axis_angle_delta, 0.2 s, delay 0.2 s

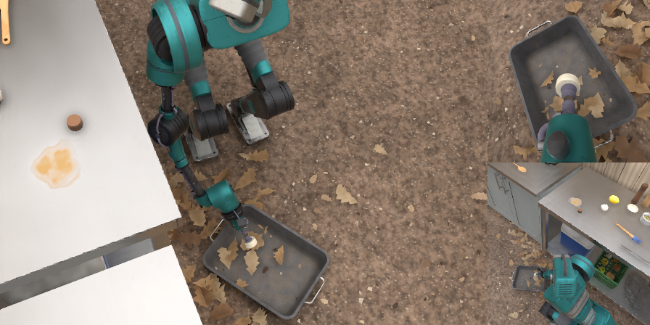R 493 -109 160, 70 20 -68, 29 -96 2, 0. Camera 1132 -439 2044, -42 20 -88, 39 92 2

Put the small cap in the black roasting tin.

position: -0.4 -2.8 -2.3; rotation: -0.13 0.97 0.20 17.1
